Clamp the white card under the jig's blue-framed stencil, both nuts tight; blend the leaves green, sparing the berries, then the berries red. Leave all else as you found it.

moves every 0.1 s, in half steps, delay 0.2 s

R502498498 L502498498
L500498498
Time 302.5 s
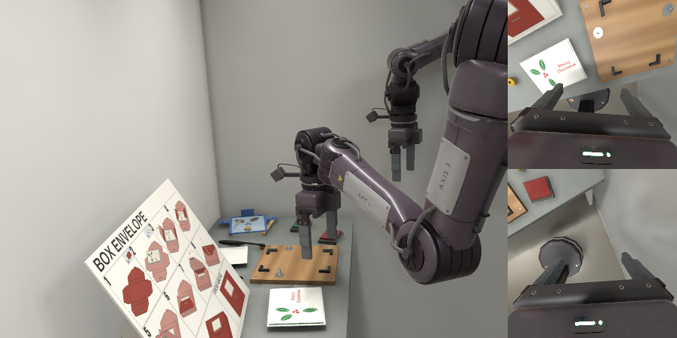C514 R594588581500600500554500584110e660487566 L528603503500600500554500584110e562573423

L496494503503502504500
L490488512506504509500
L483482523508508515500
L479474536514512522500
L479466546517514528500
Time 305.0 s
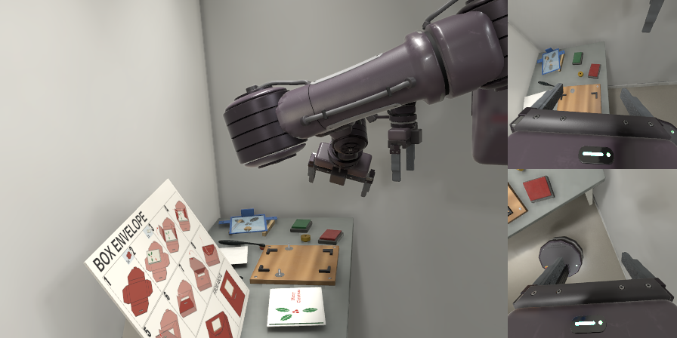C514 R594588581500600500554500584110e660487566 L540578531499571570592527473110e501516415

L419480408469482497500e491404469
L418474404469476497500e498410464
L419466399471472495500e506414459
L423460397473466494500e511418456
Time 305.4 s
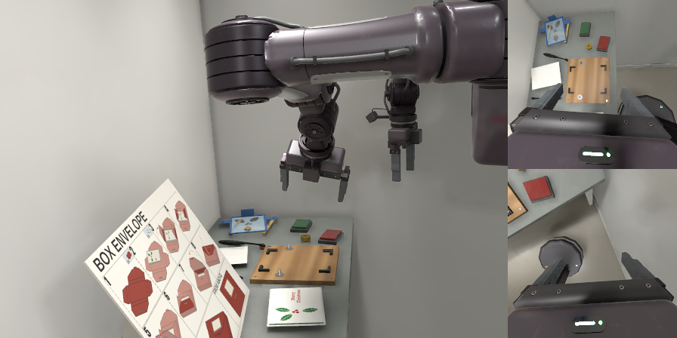C514 R594588581500600500554500584110e660487566 L525576515497583555595519476110e499500409

L432456393475462494500e517424455
R501496496 L441450394477460494500e521432454
L449448395479458493500e523442456
L457448397481456493500e525448455
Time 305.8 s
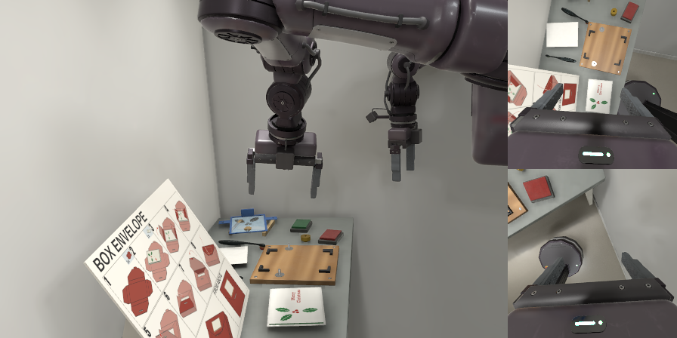C514 R594588581500600500554500584110e660487566 L508568492490593535599512497110e501482398

L468448402482456491500e528454457
L479448408484456490500e528460459
L489450415489456492500e528466461
R502498498 L493454420491458491500e528472461
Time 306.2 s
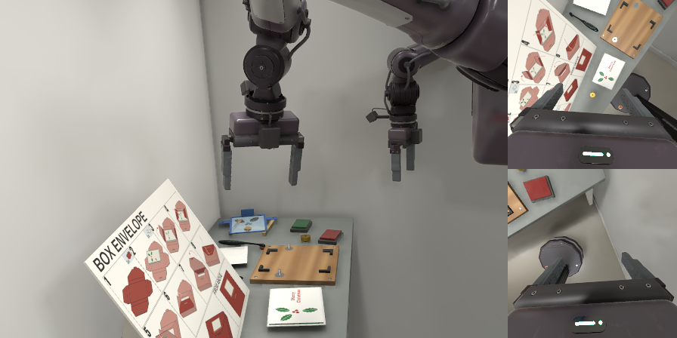C514 R594588581500600500554500584110e660487566 L499557470488598518596507528110e507470386

L501460427491460491500e527478465
L506464434493464493500e524484470
L509466444495466493500e522486472
L510470450495470493500e519488477
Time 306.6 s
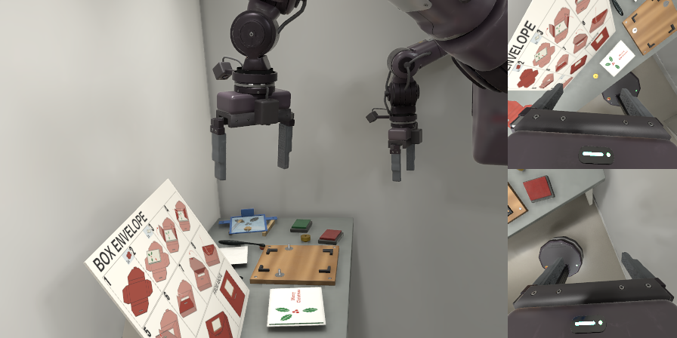C514 R594588581500600500554500584110e660487566 L497546451491599505580504560110e515464374

L511474456497472492500e517492479
L512478464497476492500e516494483
L513482470497480494500e512496488
L510486476499484494500e509496491
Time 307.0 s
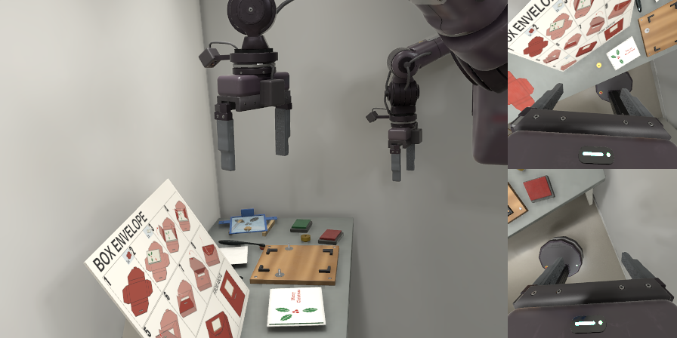C514 R594588581500600500554500584110e660487566 L499540442495600502566502575110e519462369

L507490483499488496500e507496493
L506492487500492498500
L505496491
L503498495500498500500
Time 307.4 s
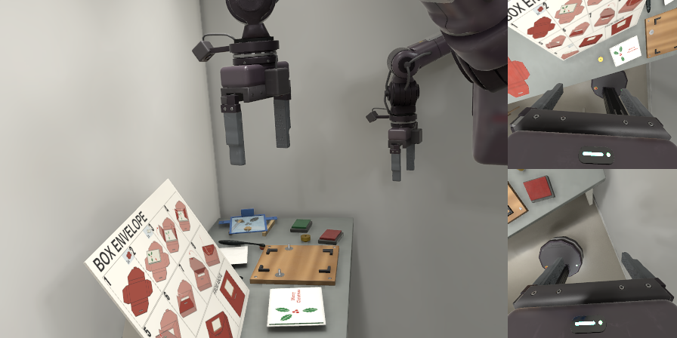C514 R594588581500600500554500584110e660487566 L502537437500600500555500583110e522462365

hold
hold
hold
hold
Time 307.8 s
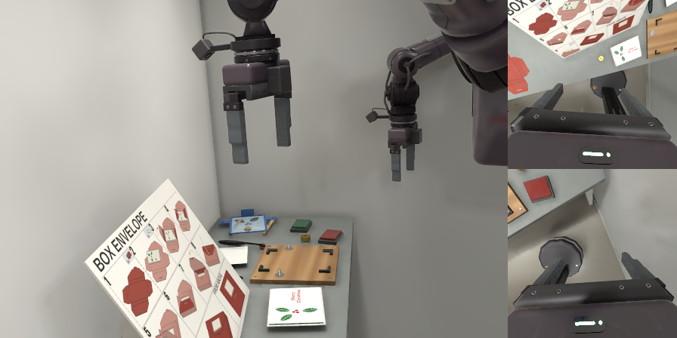C514 R594588581500600500554500584110e660487566 L502536436500600500554500584110e522462364

L501498496
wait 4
R504498497
R506500497
R508500497498502502500
R508500497e510506498
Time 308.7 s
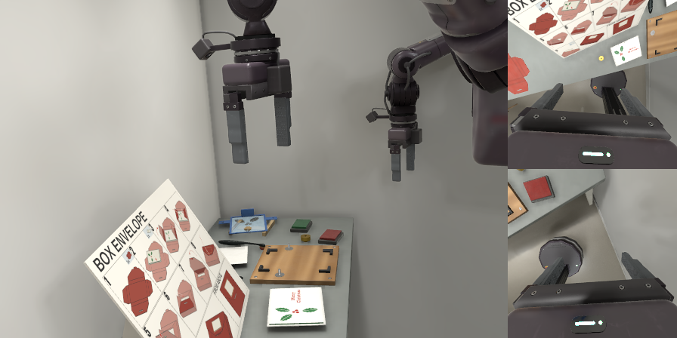C514 R595588581500600500554500584110e660487566 L502536436500600500554500584110e522462364

R510502496497502505500e510502496
R509504494497500505500e512504496
R509506491495500505500e515510496 L501500496
R508508487493502507500e519518495
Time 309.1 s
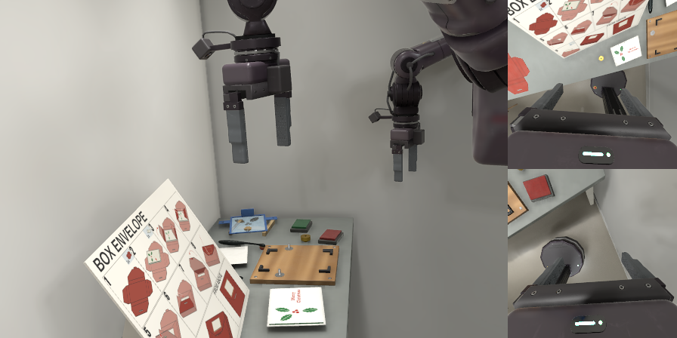C514 R596589581498600498555503583110e663489565 L502536436500600500554500584110e522462364

R505510483493502509500e519520493
R502514477493500509500
R498516472491498509500e515530494
R491516467490496512500
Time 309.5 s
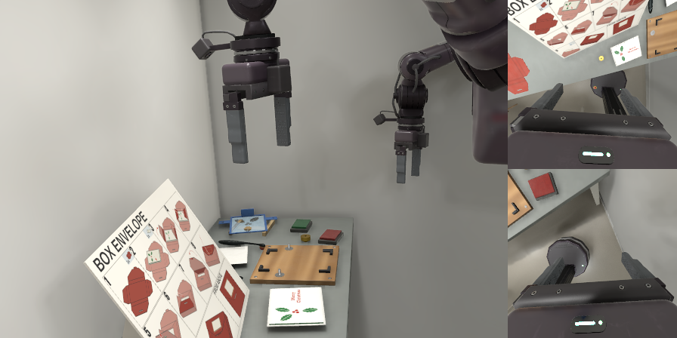C514 R597591579493600493556510582110e668493564 L502536436500600500554500584110e522462364

R484516460488494514500
R474516451486492514500
R467516446486490516500e509566493
R458516438486488516500e501562494
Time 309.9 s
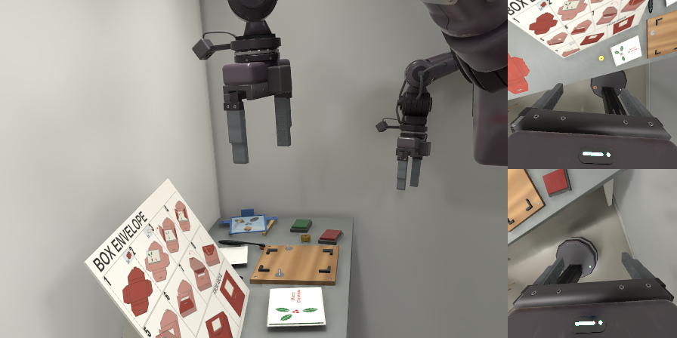C514 R594595572484598485552521583110e671500562 L502536436500600500554500584110e522462364

R447512432487484518500e488560498
R435506423487480520500e480564499
R430502416487476520500e470566501
R423494411487472522500e460558504
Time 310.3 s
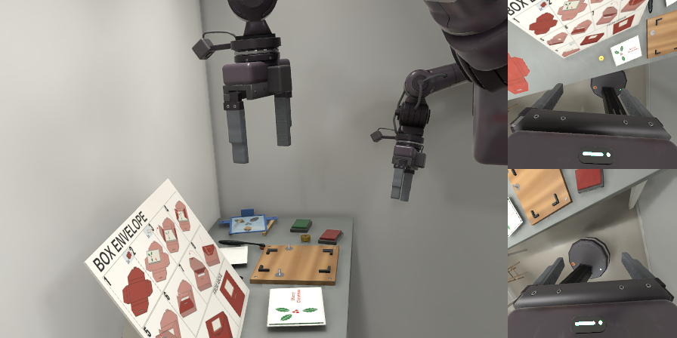C514 R582599557473592471538538584110e670516561 L502536436500600500554500584110e522462364

R420488405489470522500e450552506
R421482399492466524500e440548507
R425474396494464523500e432544507
R429468394496460523500e424534508
